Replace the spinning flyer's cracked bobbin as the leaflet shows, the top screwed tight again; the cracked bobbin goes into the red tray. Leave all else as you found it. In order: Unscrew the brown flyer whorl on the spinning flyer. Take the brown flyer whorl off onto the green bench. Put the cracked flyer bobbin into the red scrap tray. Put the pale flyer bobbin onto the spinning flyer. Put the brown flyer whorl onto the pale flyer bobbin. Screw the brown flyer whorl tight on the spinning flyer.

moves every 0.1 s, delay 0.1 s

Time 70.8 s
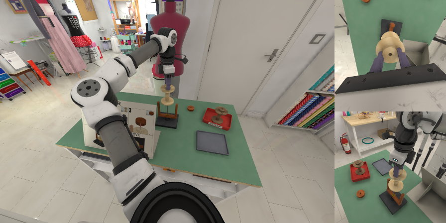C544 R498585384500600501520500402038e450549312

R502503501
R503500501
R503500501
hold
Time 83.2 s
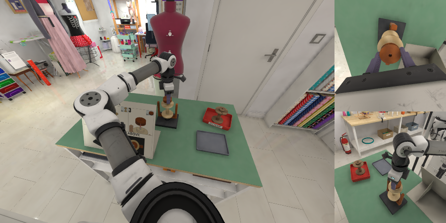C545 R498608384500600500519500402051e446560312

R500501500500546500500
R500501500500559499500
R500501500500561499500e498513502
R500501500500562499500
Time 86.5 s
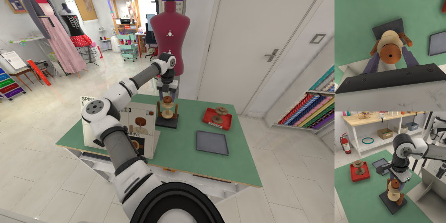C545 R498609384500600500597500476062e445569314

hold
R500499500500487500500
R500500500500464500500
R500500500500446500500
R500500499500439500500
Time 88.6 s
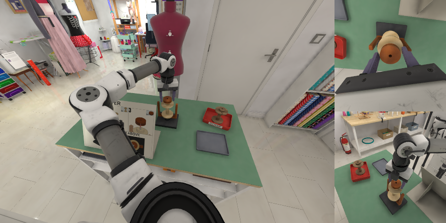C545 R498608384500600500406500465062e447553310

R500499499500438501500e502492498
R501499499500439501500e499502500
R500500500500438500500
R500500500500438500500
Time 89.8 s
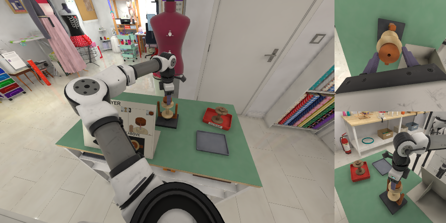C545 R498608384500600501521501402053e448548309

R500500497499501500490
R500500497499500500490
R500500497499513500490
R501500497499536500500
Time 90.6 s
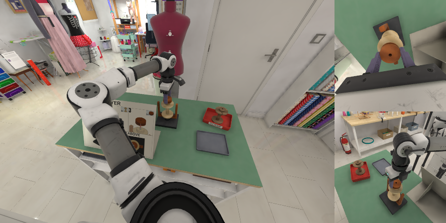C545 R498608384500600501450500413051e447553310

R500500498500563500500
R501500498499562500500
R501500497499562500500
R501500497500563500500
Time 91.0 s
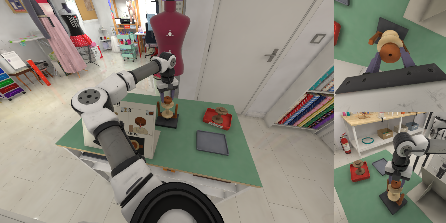C545 R498608384500600501402500481051e446558311

R500500497500563500500
R500500497500563500500
R500500498499563500500
R500500498499563500500
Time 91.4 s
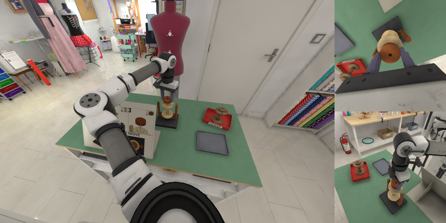C545 R498608384500600501422500562051e445562312

R500500498500563500500
R500500498500562500500
R500500498500562500500
R500500498500563500500
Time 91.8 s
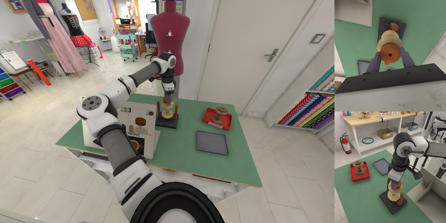C545 R498608384500600500495500600051e445565313

R500500498500563500500
R500500498500563500500
R500500498500563500500e499499499
R500500498500563500500e499495498
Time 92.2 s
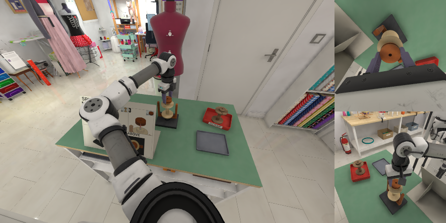C545 R498608384500600500573500568051e445566313

R500500498500562500500
R500500498500562500500
R500500498500550500500
R500500498500527500500
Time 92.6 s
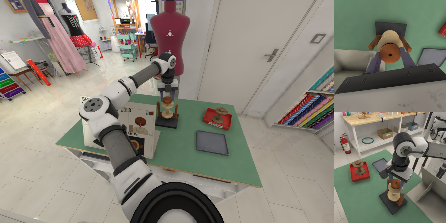C545 R498608384500600500600500491051e445567313

R500500498500509500500
hold
hold
R500500498500500500512
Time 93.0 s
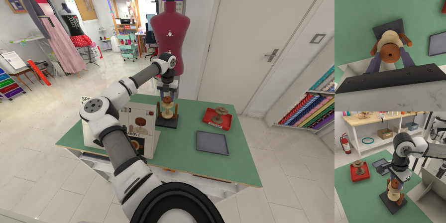C545 R498608384500600500597500477051e445567313

hold
hold
hold
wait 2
R500500500500497500500
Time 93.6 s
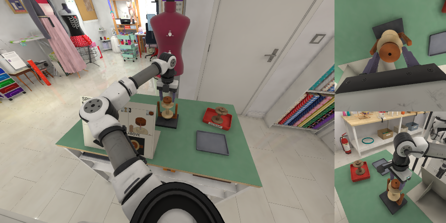C545 R498608384500600500597500477063e445567313

R500500500499477500500
R500500500499454500500
R501500500500441500500
R500500500500439500500
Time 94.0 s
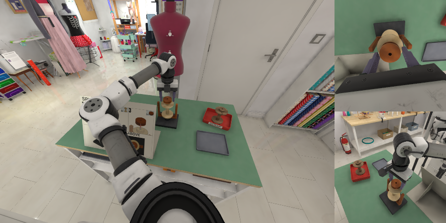C545 R498608383500600499598500518063e445565313

R500500500500438500500
R500500500500438500500
R500500500500438500500
R500500500500438500500
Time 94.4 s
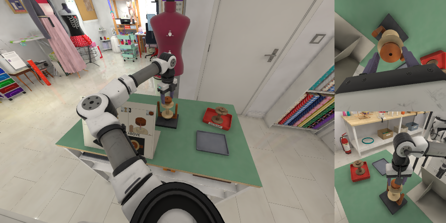C545 R498608384500600500551500586063e445562312

R500500500500438500500
R500500500500439500500
R499500500500439500500
R500500500500438500500
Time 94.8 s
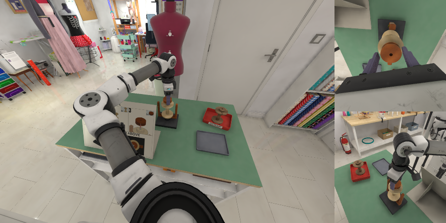C545 R498608383500600500468500595063e445559311

R500500500500438500500
R500500499499438500500
R500499500500439500500
R500500500500439500500
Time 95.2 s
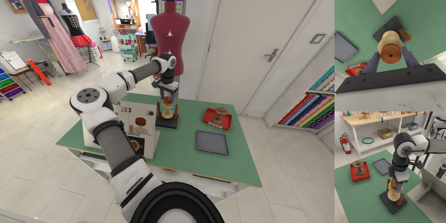C545 R498608383500600500407500537063e446554310

R500500500500438500500
R500500500499438500500e502495499
R500500500500438501500e501501501
R500501500500439501500
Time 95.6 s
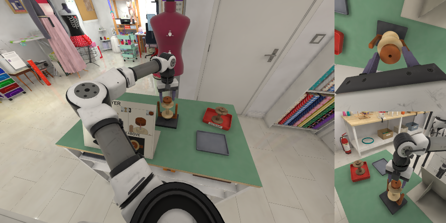C545 R498608384500600500411500455063e447551310

R500500500500439500500e500500500
R500499500500438500500e500501501
R500500500500438500500
R500500500500442500460
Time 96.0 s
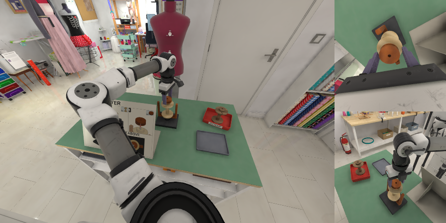C545 R498608383500600500476500403063e447551309

R500500500500462500460
R500500500500484500460
hold
R500500500499500500460
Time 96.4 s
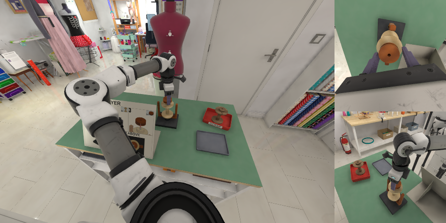C545 R498608384500600501521501402053e448548309

R500500497499501500490
R500500497499505500490
R501500497499524500490
R501500497499546500500
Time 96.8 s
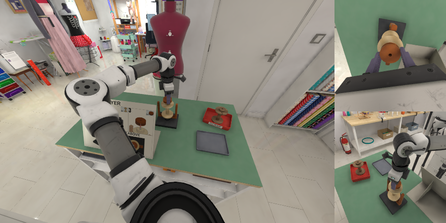C545 R498608384500600501516501401052e448549309

R501500498500560500500
R500500497500563500500
R500500497500563500500
R501500497500563500500
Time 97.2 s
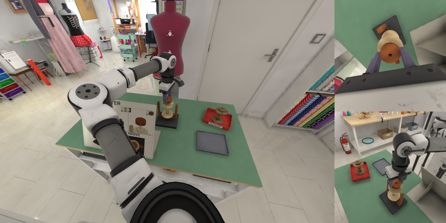C545 R498608384500600501441500419052e446554310

R501500498499563500500
R501500497499563499500
R500500497499563499500
R500500497499563500500
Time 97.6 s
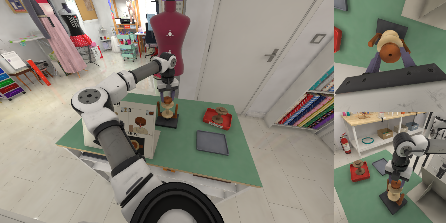C545 R498608384500600501400500491052e446558311

R500500497499563500500
R500500497499563500500
R500500497499563500500
R500500498500563500500
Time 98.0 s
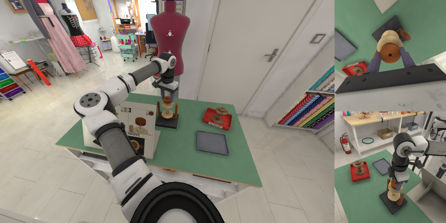C545 R498608384500600501428499570052e445562312

R500500498500563500500
R500500498500563500500
R500500498500563500500
R500500498500563500500
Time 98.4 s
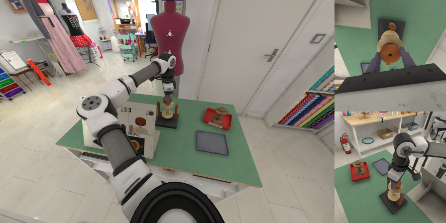C545 R498608384500600500506500600052e445565313

R500500498500563500500e500512503
R500500498500563500500
R500500498500563500500e499496498
R500500498500563500500
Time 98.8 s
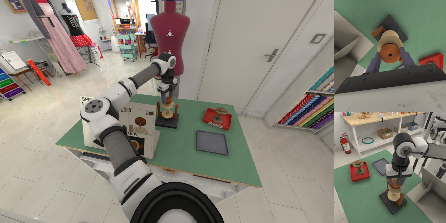C545 R498608384500600500580500561052e445567313

R500500498500563500500
R500500498500559500500
R500500498499539500500
R500500498499517500500
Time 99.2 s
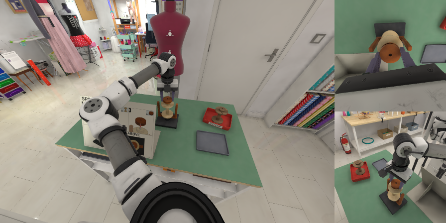C545 R498608384500600501599500484052e445567313

hold
hold
R500500498500501500511
hold
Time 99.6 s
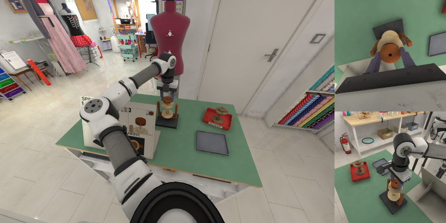C545 R498608384500600501597500477052e445567313

hold
hold
hold
hold
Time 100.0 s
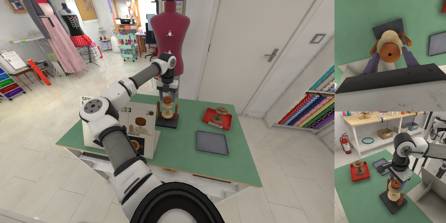C545 R498608384500600501597500477063e445567313

R500500500499496500500
R500500500499476500500
R500500500500454500500
R500500500500442500500
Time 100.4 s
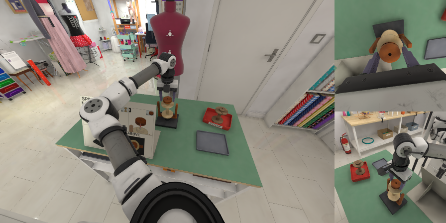C545 R498608383500600500600500508063e445566313

R500500500500439500500
R500500500500438500500
R500500500500438500500
R500500500500438500500
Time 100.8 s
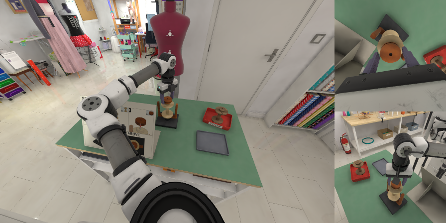C545 R498608383500600500560500580063e445563312

R500500500500438500500
R500500500499439500500
R500500500500439500500
R500500500500438500500
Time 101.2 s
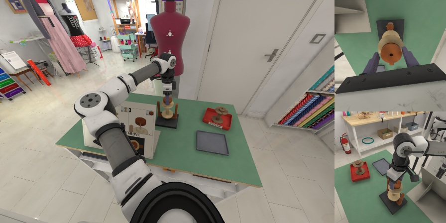C545 R498608384500600500479500598063e445560312

R500500499500438500500
R500499500500438500500
R500500500500439500500
R500500500500439500500
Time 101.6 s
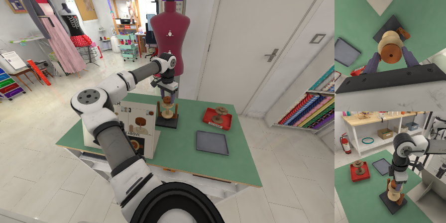C545 R498608384500600500412500547063e446556311

R500501500500438500500
R500500500500438500500
R500500500500438500500e501495499
R500499500499439500500
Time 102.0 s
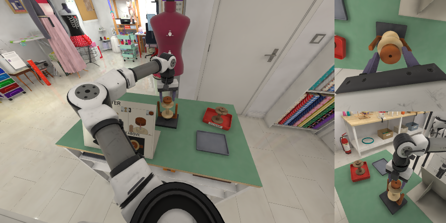C545 R498608384500600500407500464063e447552310

R500500500499439500500e502496500
R500500500500438501500e500502501
R500501500500438501500
R500501500500438500500
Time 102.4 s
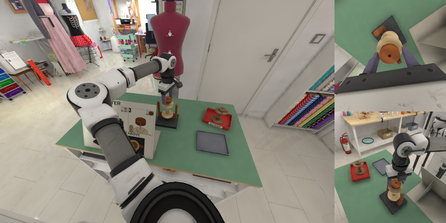C545 R498609383500600500466500406063e447552310

R500499500500442500460e500500500
R500499499500462500460e497510502
R500500500500484500460
hold
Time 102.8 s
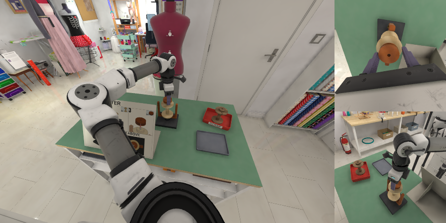C545 R498608383500600500521500402059e446553310

R500500500500500500460
R501500498499501500490
R501500498499505500490
R501500498500525500490
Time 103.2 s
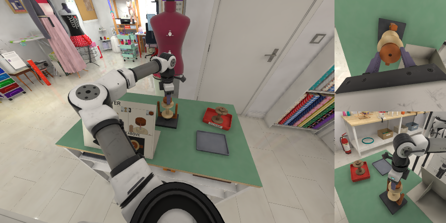C545 R498608384500600500519500402053e447553310

R501500498500546500500
R500500498500559500500
R501500498500563500500
R501500498500563500500
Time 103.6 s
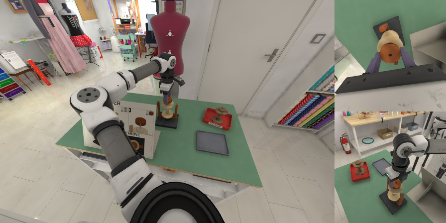C545 R498608384500600500451500413053e446556311

R501500497500563500500
R501500497500563500500
R501500497500563500500
R500500497499563499500
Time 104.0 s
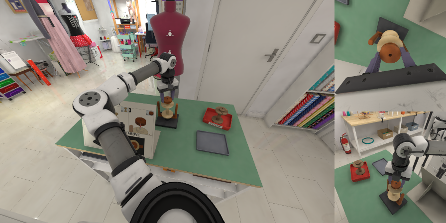C545 R498608384500600501402500480053e445560311

R500500497499563500500
R500500497499563500500
R500500497499563500500
R500499497499563500500
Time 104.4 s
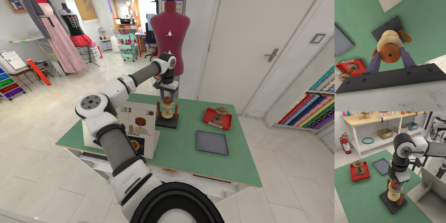C545 R498608384500600501421499561053e445563312

R500499498499563500500
R500499498500563500500
R500499498500563500500
R500499498500563500500
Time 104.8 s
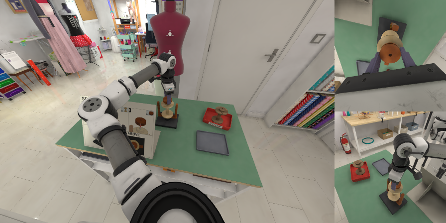C545 R498608384500600500495500600053e445566313

R500499498500563500500
R500500498500563500500e500496499
R500500498500563500500
R500500498500563500500
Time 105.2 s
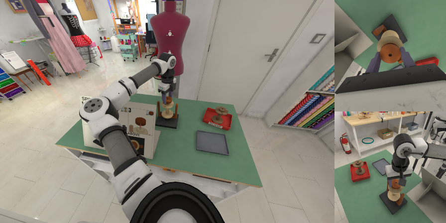C545 R498608384500600500572500569053e445566313

R500499498500564500500
R500499498500564500500
R500499498500559500500
R500499498500539500500
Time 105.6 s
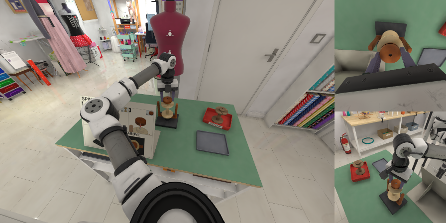C545 R498608384500600500600500492053e445568313

hold
R500499498500504500500
hold
hold
R500499498500501500510
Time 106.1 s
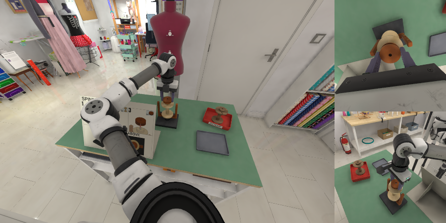C545 R498609384500600500597500477053e445568313

hold
hold
hold
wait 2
R500501500499488500500
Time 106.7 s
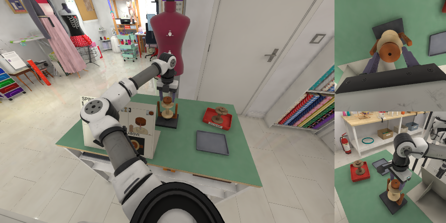C545 R498608384500600500597500477063e445568313

R500501500499466500500
R500500500500449500500
R500500500500442500500
R500500500500441500500
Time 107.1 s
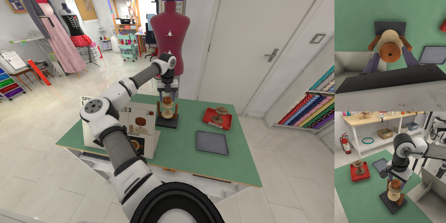C545 R498608383500600500597500526063e445567313

R500500500500441500500
R500500500500442500500
R500500500500442500500
R500500500500441500500
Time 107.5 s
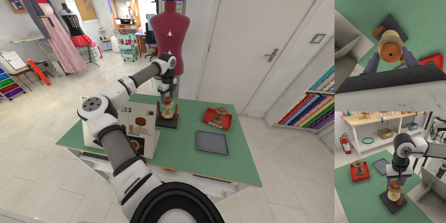C545 R498609383500600500547500588063e445564312

R500500500500441500500
R500500500500441500500
R500499500500442500500
R500499500500442500500
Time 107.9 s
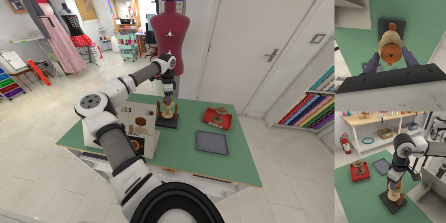C545 R498608384500600500468500595063e445560312

R500500500500441500500
R500500500500441500500
R500500500500441500500
R500500500500441500500
